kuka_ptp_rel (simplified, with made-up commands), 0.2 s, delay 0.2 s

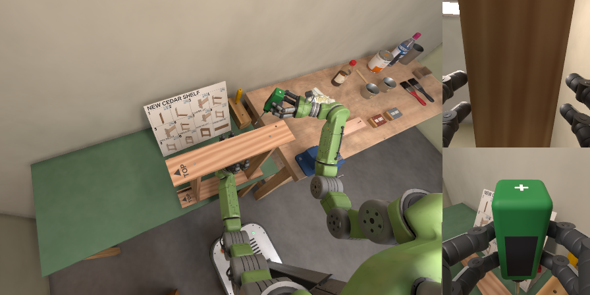R joints 30 4 44 79 105 -103 71, 625 -240 364, 69 70 -19, 71 -71 -2, 34, tips 18 -21 144, 18 29 147, -18 28 147, -18 -23 144. L joints -21 17 -2 73 -37 113 -55, 483 43 406, 0 0 100, 100 -6 0, 100, tips 19 58 147, 18 -58 147, -18 -58 146, -18 58 147. Torso joints 755. Base. Camera 273 283 1035, 34 -29 -90, -45 -88 11

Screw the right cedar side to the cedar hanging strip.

R: PTP_REL {A1 -0.66, A2 4.06, A3 2.91, A4 -0.97, A5 1.64, A6 -3.09, A7 2.42}
R: GRIP(19.4)
L: PTP_REL {A1 -0.01, A2 -0.04, A3 0.01, A4 0.05, A5 0.01, A6 -0.03, A7 0.00}
L: GRIP(100.0)
